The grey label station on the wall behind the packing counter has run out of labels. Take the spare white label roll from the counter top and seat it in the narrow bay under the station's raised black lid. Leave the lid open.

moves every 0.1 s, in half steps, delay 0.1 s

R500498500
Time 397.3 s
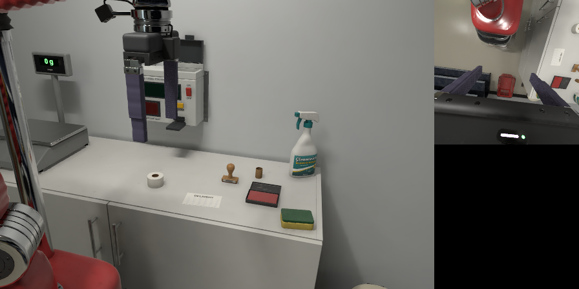C523 R476556399501600500527500596128

R501502513499496498500
R504506533501488497500
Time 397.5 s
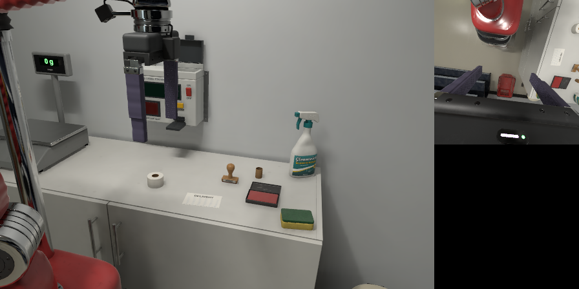C523 R476557399501600500526500597128

R510512556502480495500
R511518575503474490500
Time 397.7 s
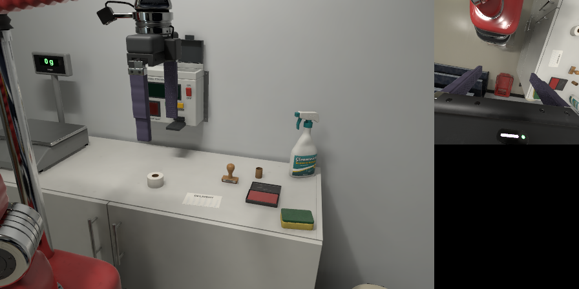C523 R477558403503600500521499598128

R511522586506470487500
R507524588507468486500
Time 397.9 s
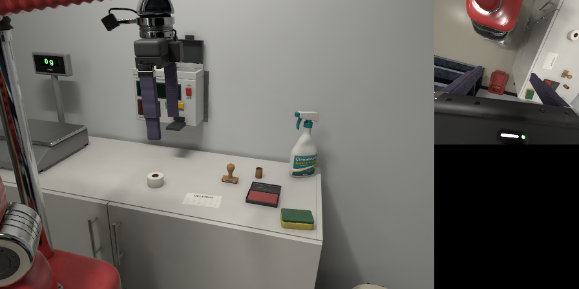C523 R478560412507600501510498599128

R504524587507466486500
R502524585507466486500
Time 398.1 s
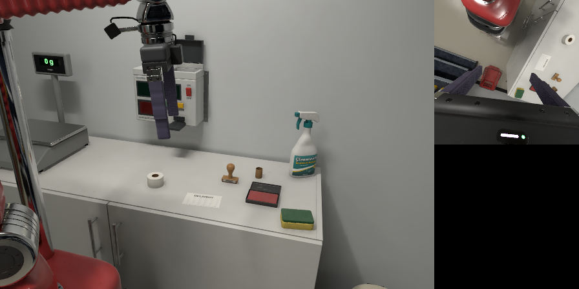C523 R479563422511599504497496600128

R500526586509468486500
R496528583509468486500
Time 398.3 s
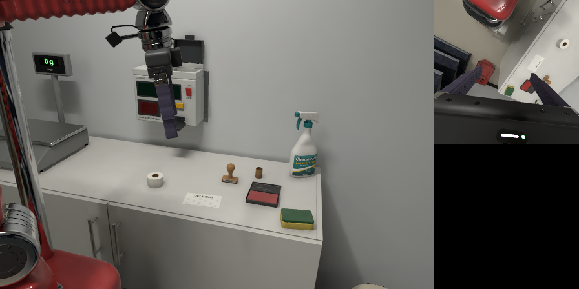C523 R479566431515598508484494599128

R493530580510468483500
R491530579510468483500
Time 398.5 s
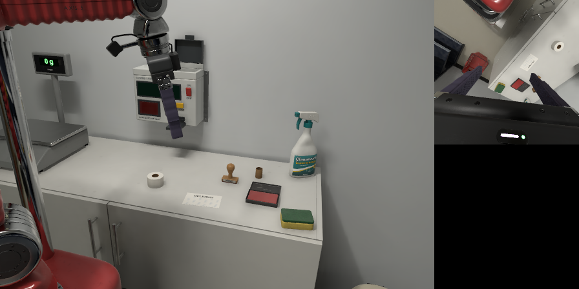C523 R479569440520597513472493596128

R488530578511470485500
R486532579511470485491
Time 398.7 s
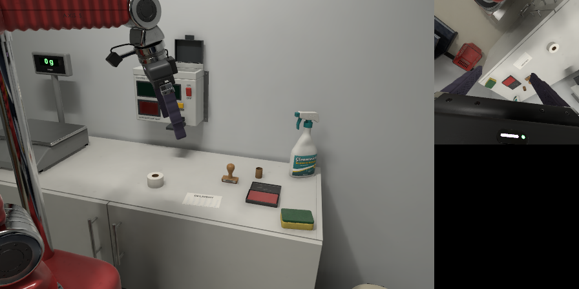C523 R477573449524595519461492592128

R483534578512468482500
R481536576512470482483
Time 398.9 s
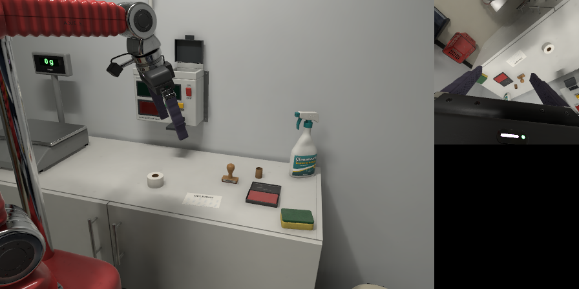C523 R476577458527593525450491586128

R478538575514470481500
R474542575514470481482
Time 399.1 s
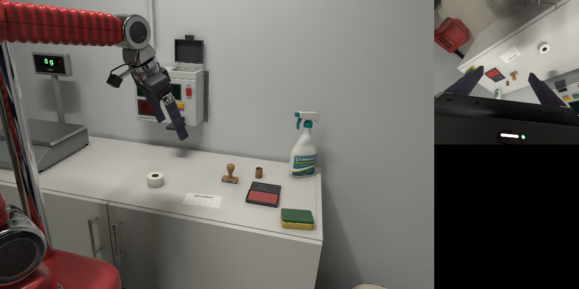C523 R474581466530590532440492580116

R471544574514470481500
R469546573514472481491
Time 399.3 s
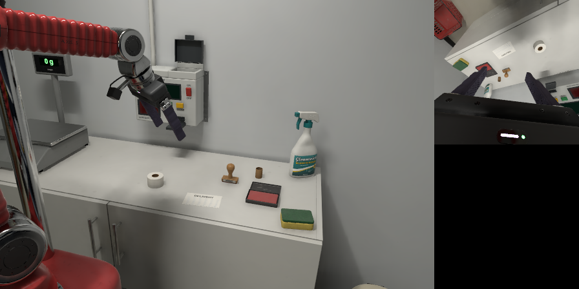C523 R471586475532586539431493572102

R465550574517472483500
R460554574517472483500
